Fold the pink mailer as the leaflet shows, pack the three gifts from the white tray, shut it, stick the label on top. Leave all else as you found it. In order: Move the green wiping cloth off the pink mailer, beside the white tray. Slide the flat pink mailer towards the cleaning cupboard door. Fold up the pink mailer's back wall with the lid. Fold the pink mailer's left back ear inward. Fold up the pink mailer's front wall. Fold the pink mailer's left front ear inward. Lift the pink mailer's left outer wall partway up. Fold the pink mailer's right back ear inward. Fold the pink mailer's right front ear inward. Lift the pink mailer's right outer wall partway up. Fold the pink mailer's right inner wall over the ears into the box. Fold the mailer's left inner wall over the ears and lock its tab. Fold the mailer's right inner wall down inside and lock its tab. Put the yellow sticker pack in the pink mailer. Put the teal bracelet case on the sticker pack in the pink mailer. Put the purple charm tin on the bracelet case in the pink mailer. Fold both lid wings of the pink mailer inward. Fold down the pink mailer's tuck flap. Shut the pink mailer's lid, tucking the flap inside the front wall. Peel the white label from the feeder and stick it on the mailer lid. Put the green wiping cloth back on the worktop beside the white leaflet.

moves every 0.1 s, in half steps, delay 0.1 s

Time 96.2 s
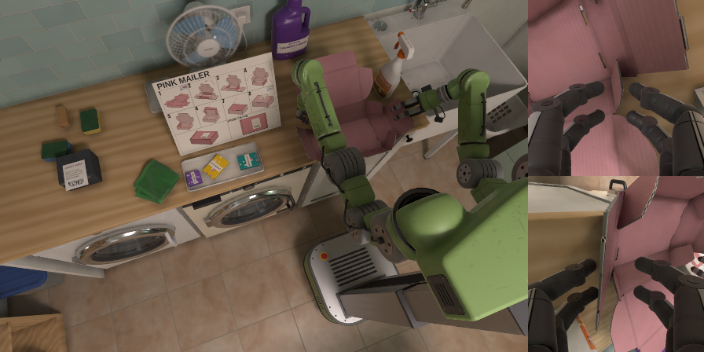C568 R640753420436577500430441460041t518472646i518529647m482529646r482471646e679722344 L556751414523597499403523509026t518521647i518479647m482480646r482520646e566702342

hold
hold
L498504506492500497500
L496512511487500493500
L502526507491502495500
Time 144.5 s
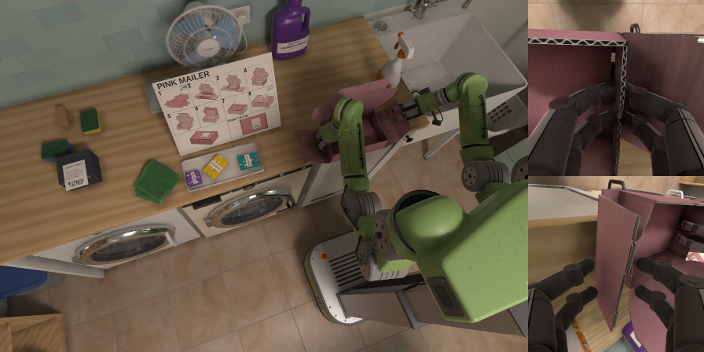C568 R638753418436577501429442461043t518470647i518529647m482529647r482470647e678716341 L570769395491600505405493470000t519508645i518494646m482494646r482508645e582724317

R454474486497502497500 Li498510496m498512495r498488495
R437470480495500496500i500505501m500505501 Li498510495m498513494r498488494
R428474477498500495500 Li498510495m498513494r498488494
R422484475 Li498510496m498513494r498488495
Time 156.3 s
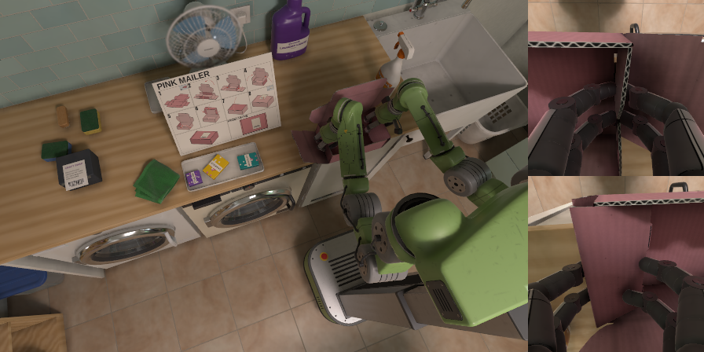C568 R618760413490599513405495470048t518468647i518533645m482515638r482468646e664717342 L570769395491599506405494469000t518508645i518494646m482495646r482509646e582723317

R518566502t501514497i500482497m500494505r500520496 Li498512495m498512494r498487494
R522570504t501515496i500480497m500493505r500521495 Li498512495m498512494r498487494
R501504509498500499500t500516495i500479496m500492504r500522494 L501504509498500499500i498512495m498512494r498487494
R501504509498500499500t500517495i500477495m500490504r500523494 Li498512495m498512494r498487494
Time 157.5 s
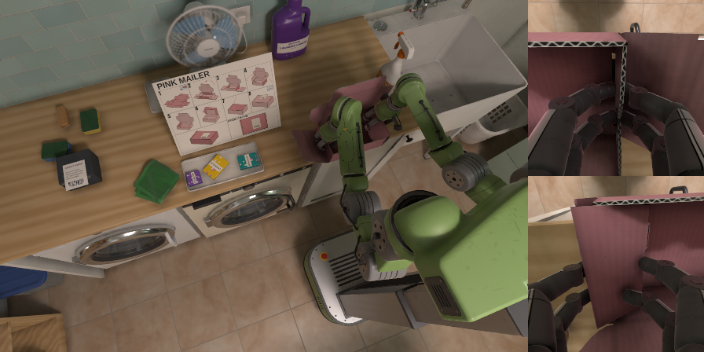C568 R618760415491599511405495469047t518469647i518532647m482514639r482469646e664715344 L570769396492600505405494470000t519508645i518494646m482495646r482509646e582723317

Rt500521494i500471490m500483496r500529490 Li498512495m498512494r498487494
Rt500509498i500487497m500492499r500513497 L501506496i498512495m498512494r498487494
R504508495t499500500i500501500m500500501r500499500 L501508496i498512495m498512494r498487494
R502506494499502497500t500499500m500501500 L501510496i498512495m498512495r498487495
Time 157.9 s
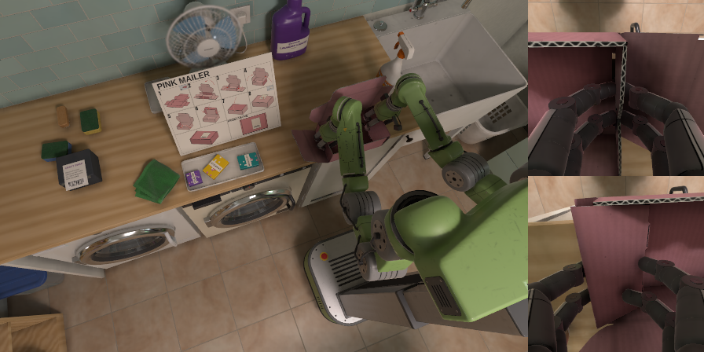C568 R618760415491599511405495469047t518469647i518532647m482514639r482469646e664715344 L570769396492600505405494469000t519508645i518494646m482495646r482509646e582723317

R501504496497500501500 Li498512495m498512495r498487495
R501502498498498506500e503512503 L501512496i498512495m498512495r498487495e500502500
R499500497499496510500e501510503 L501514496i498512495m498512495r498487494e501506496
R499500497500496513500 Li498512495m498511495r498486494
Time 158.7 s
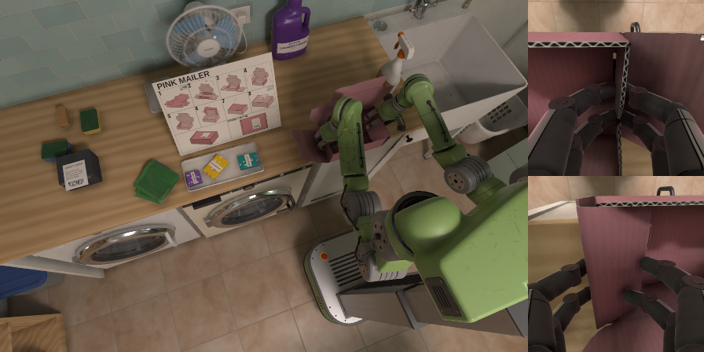C568 R618760414479597510408484465051t518466647i518533647m482515639r482466647e666718343 L570769396492599506405494469000t519508645i518494646m482495646r482509646e582723317

Rr500505499 Li498512495m498511495r498487494
Rt500504499r500506499 Li498512495m498511495r498486494
Rt500502500i500499500m500507505r500503500 L499514496500500500500i498512495m498511495r498486494
Rt500504499i500493498m500507506r500507499 Li498512495m498511495r498486494
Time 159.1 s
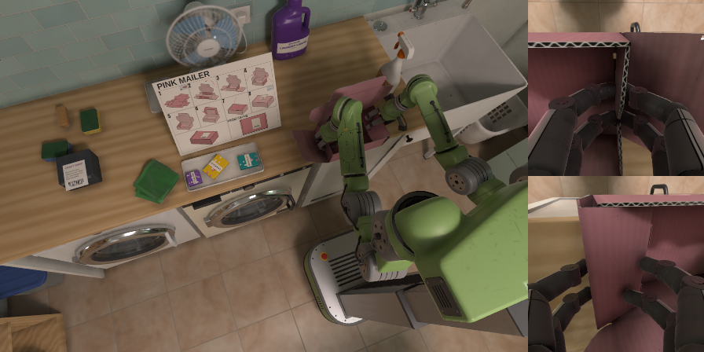C568 R618760415475596510409480465051t518467646i518534647m482515639r482466647e667719342 L570769396492599506405494469000t519508645i518494646m482496646r482509646e582723318

Rt500508499i500488498m500500504r500511498 Li498512495m498511495r498487494
Rt500510498i500485497m500494500r500515497 Li498512495m498511495r498487494
R496496499i500486497r500514498 Li498512495m498511495r498486494
R494492498t500507499i500489497m500496499r500510498 Li498512495m498511495r498487494
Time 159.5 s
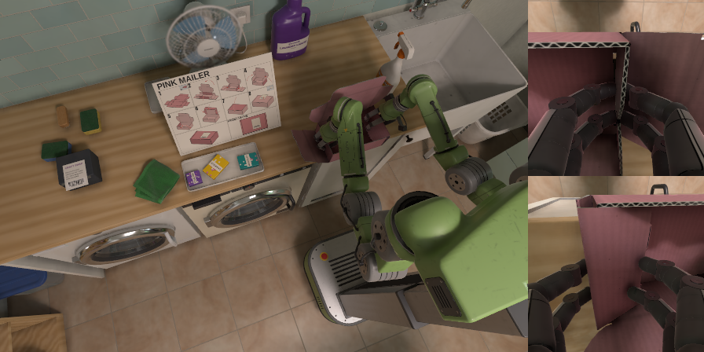C568 R618760415475596510409480465049t518467646i518533647m482521645r482466646e667719342 L570769396491599506405494469000t519508645i518494646m482495646r482509645e582724317

R494490498t500504499i500492498m500499500r500507499 Li498511495m498511495r498487494
R495490496t500503499i500494498m500500501r500505499 Li498511495m498511495r498487494
R495490496t500502500i500495499m500501501r500504500 Li498511495m498511495r498486494
R492492497t501503500 Li498511496m498511495r498486495
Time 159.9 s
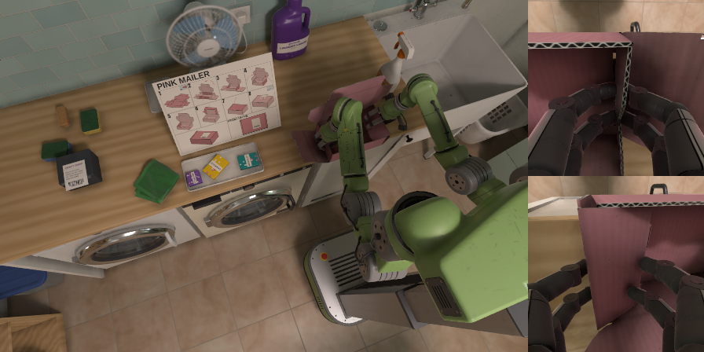C568 R617759414475596510409480465050t518467646i518533647m482521645r482466646e667718342 L570769396491599506405494469000t519508645i518494645m482496646r482509645e582723317

R491496497i500499500 Li498511496m498511495r498486495
R491498497t500503500i500501500m500502500 Li498511495m498511495r498486494
R491498495i500501500r500504500 Li498511495m498511495r498486494
Rt500502500i500501500m500503501r500503500 Li498511495m498511495r498486494
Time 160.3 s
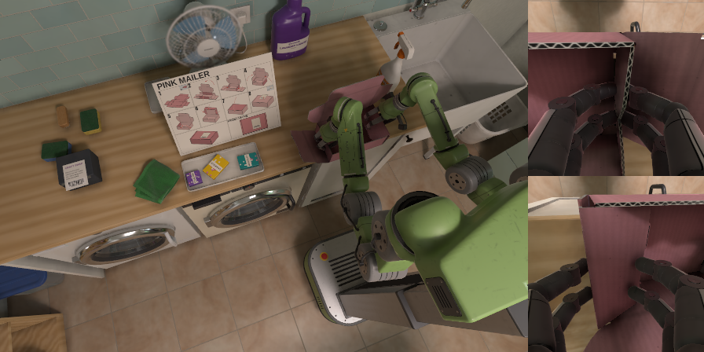C568 R617758414475596510409480465047t519466647i518529646m482522646r482466647e667718342 L570769396491599506405494469000t519508645i518494645m482496646r482509646e582724317

Rt500504499i500499500m500501500r500504499 Li498511496m498511495r498486494
Rt500506499i500497499m500498499r500507498 Li498511496m498511495r498486494
Rm500497499r500507499 Li498511496m498511495r498486494
R494500498499496508500t500502500i500499500m500499500r500503500 Li498511496m498511495r498486494
R497502497497494516500t500499501i500502501m500502501r500499501 Li498511496m498511495r498486494
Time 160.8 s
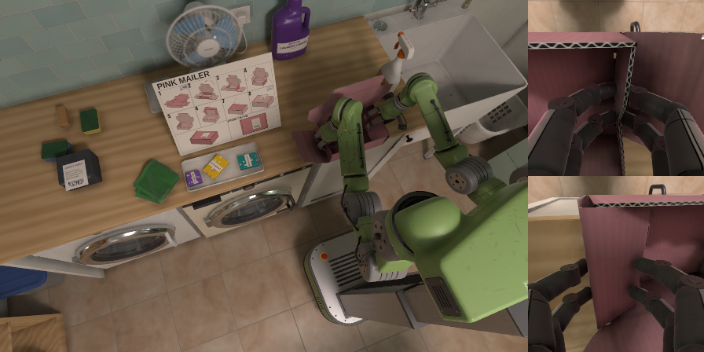C568 R617758414475596510409480465046t518466647i518528646m482522645r482465646e667718342 L570769396491599506405494469000t519508645i518494645m482496646r482509646e582724317

R497504497495494520500t500498500i500503501m500503501r500499500 Li498511495m498511495r498486494
R499504497495496521500t500501500r500501500 Li498511495m498511495r498486494
R501502498491496525500t500501500i500502500m500502500r500502500 Li498511496m498511495r498486494
R501498498491494526500t500502500 Li498511496m498511495r498486494
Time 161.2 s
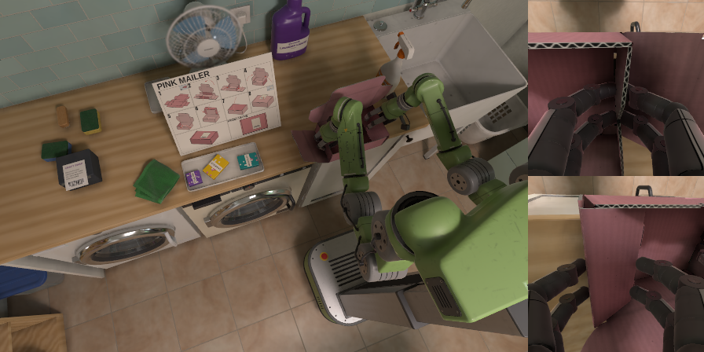C568 R616758414463593506413467462052t518461647i518530647m482524646r482460647e669719342 L570769396491599506405494469000t519508645i518494645m482495646r482509646e582724317

R499498497491494525500t500501499i500499500r500501499 Li498511496m498511495r498486494
R499498497492496523500t500506499i500493499m500494499r500507499 Li498512496m498511495r498486494
R497498497493496519500t500511498i500486497m500487497r500516498 Li498512496m498511495r498486494
R495498496495498513500t500517497i500479494m500480493r500524495 Li498511496m498511495r498486494
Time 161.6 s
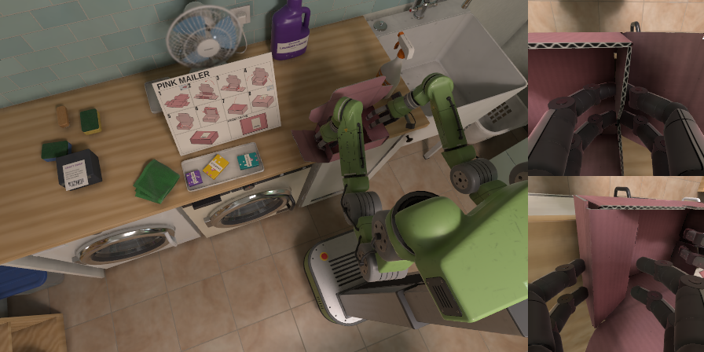C568 R617758414447585499422451461052t518460647i518529646m482524646r482459647e672720342 L570769396491599506405494469000t519508645i518494646m482495646r482509646e582724317

R494500498497498508500t500514497i500485495m500485495r500520496 Li498511495m498511495r498486494
R493500495t500508499i500495499m500495499r500511498 Li498511495m498511495r498486494
Rt500502500i500501501m500504503r500504500 Li498511496m498511495r498486494
R493500495499500502500t500501501i500502502m500506504r500503501 Li498510496m498511495r498486494
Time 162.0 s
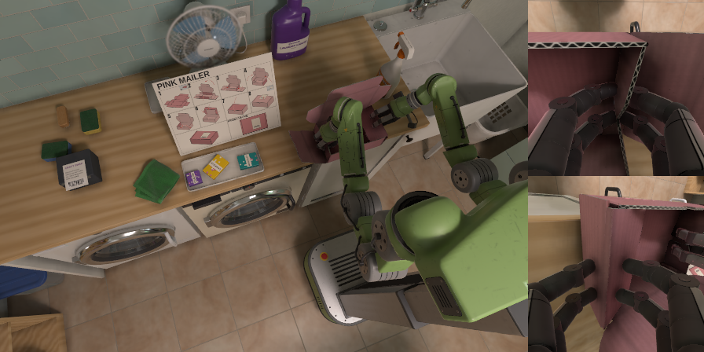C568 R617757414442582496425446461028t518471645i518515643m482507641r482470645e673720343 L570769396491599506405493469000t519509645i518495645m482495646r482509646e582723317

Rt500500501i500503502m500506503r500501501 Li498510496m498511495r498486494
R492500497i500503501 Li498511496m498511495r498486494
Ri500500499m500500499r500502500 Li498511496m498511495r498486494
R492500497t500502499i500498499m500497498r500502499 Li498511496m498511496r499486494
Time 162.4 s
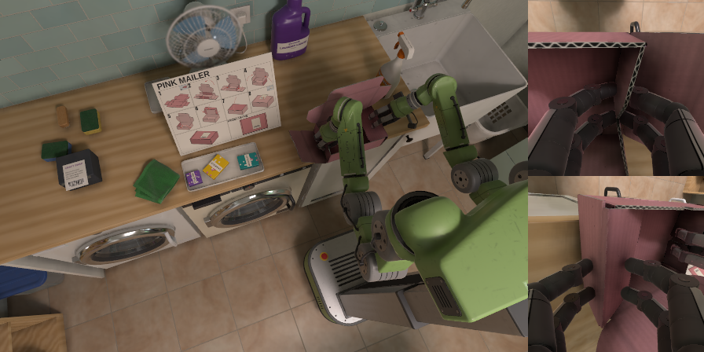C568 R617757414442581496426445462034t518468647i518518645m482513645r482467646e673720343 L570769396491599506405493469000t519509645i518495646m482495646r482509646e582724317

Rt500501499i500499499m500498499r500501499 Li498511496m498511496r499486494
Rt500500499i500501500m500501500r500501499 Li498511496m498511495r499486494
Rt500500499i500503500m500502500r500500499 Li498511496m498511495r499486494
Rt500498500i500506501m500506501r500498500 Li498511496m499511495r499486494
Rt500494501i500516502m500516502r500495501 Li499511496m499511495r499486494
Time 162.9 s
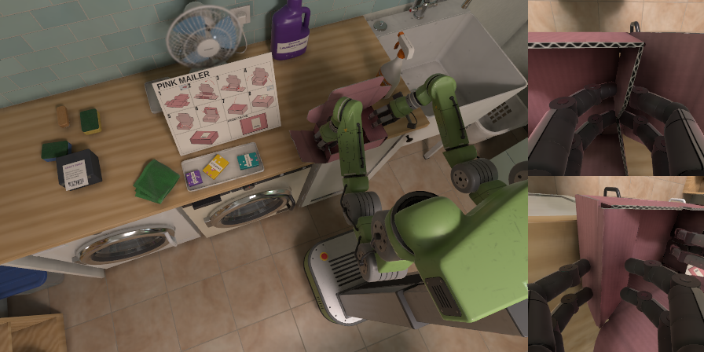C568 R617757413442581496426445462037t518465646i518518644m482512644r482464646e672720343 L570769396491599506405493469000t519509645i518495646m482496646r482509646e582724317

Rt500493501i500516502m500521503r500494501 Li499511496m499511495r499486494
Rm500518502 Li499511496m499511495r499486494
Ri500507501m500511501r500497501 Li499511496m499511495r499486494
R501500498499500502500t500502500r500500501 Li499511495m499511495r499486494
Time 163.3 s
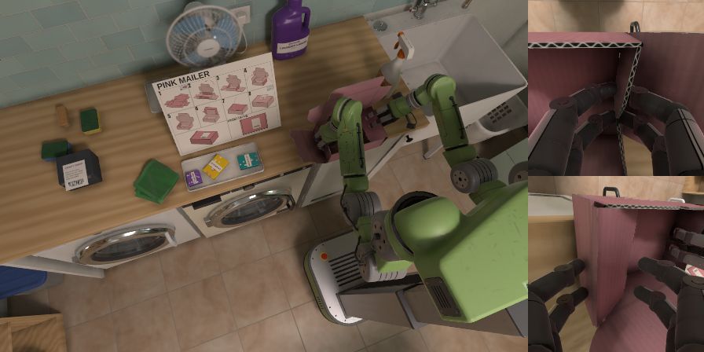C568 R616757413442581496426445462059t518458647i518533646m482531646r482458646e672720343 L569769396491599506405494469000t519509645i518495646m482496646r482509646e582724317

R499500497499500504500t500504500m500503500r500502500 Li499511495m499511495r499486494
R499500497499498504500t500505500r500504500 Li499511496m499511495r499486494
R498500499499498504500t500501500i500499500m500499500r500500499 Li499510496m499511495r499486494
R496502499t500504499i500494499m500493499r500505499 Li499510496m499511495r499486494
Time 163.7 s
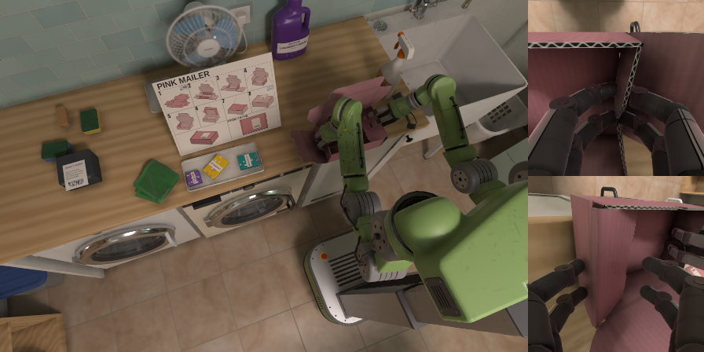C568 R616757413440580495427443462061t518459647i518536647m482536647r482457647e673720343 L570769396491599506405494469000t519509645i518495646m482496646r482509646e582724317

R496504499t500506499i500490498m500490498r500509499 Li499511496m499511495r499486494
Rm500492499 Li499511496m499511495r499486494
R497502497t500507499i500493499m500493499r500510499 Li499511496m499511495r499486494
Rt500506500m500496500r500508500 Li499511496m499511495r499486494
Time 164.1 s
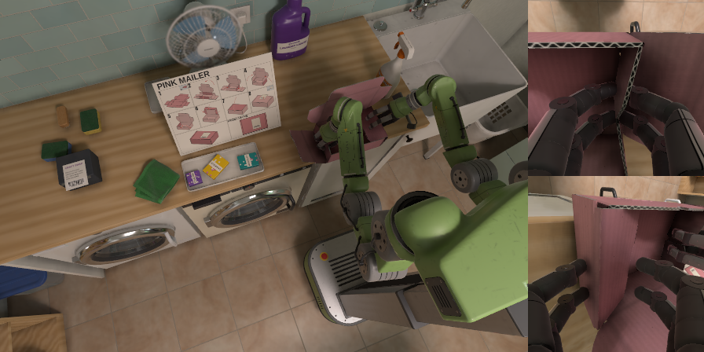C568 R617758413440580495428443462050t518462646i518528645m482528645r482460646e673720343 L570769396491599506405493469000t519509645i518495646m482496646r482509646e582724317

Rt500504500i500500501m500500501r500505500 Li499511496m499511495r499486494
Rt500502500i500503501m500502501r500503500 Li499511496m499511495r499486494
Rm500503501r500502500 Li499511496m499511495r499486494
Rt500501500i500503500m500503500r500501500 Li499511495m499511495r499486494
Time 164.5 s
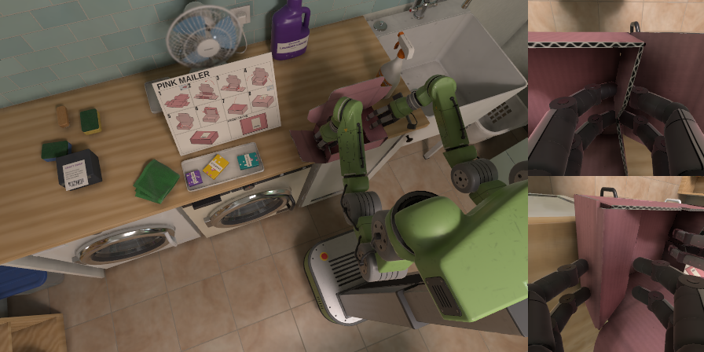C568 R617758413440580495428443462048t518463646i518527646m482527646r482461646e673720343 L570769396491599506405493469000t519509645i518495646m482496646r482509646e582724317

R491500497502502494500i500503500m500503500 Li499511495m499511495r499486494
R489502496505504485500r500501500 Li499511496m499511495r499486494
R487504495505504479500t500501500m500502500 Li499510496m499511495r499486494
R487506495504504476500 Li499510496m499511495r499486494
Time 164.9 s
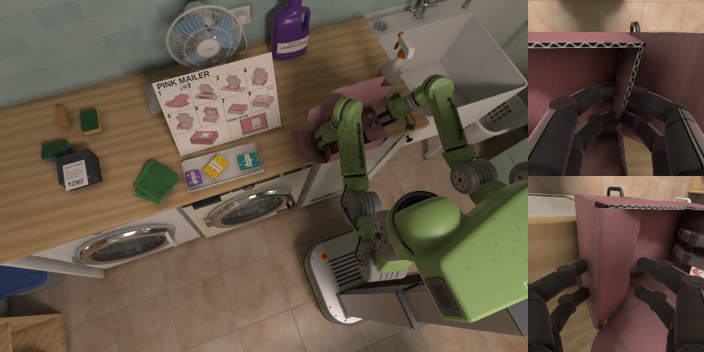C568 R616759413446584498423449462052t518462646i518530646m482529646r482460646e672720342 L570769396491599506405493469000t519509645i518495646m482496646r482509646e582724317

R486506497505504474500 Li499511496m499511495r499486494
R488506498505504474500 Li499511496m499511495r499486494
R488508498505504474500i500501500 Li499511496m499511495r499486494
R489508496504504476500r500502500 Li499511495m499511495r499486494
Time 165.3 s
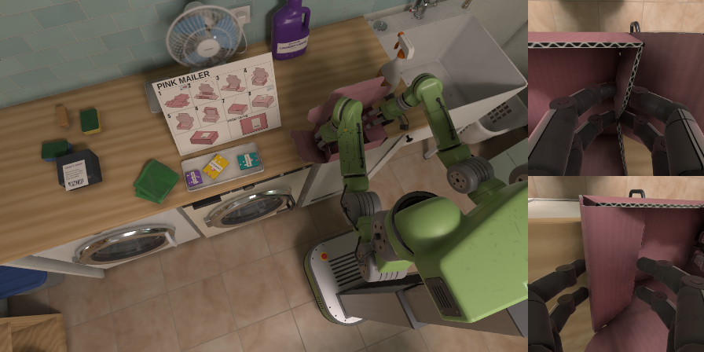C568 R615760413463593503413467463053t518461646i518530646m482530646r482460646e669719343 L570769396491599506405493469000t519509645i518495646m482496646r482509646e582724317

R491508497504504478500
R491508497504504482500 Li499511496m499511495r499486494
R492508497505502485500 Li499510496m499511495r499486494
R494508498505502487500r500502500 Li499510496m499511495r499486494
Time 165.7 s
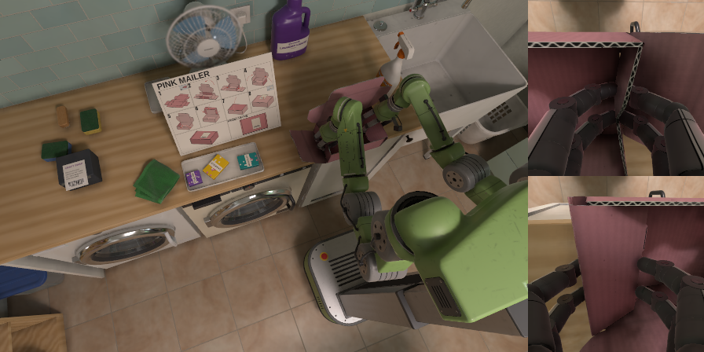C568 R614762413478597507408482464054t518461646i518531646m482530646r482459646e665717344 L570769396491599506405493469000t519509645i518495646m482496646r482509646e582724317

R494508498503502492500 Li499511496m499511495r499486494
Ri500500501 Lt500490496i499511496m499511495r499486494
Li499511496m499511495r499486494
Li499511495m499511495r499486494
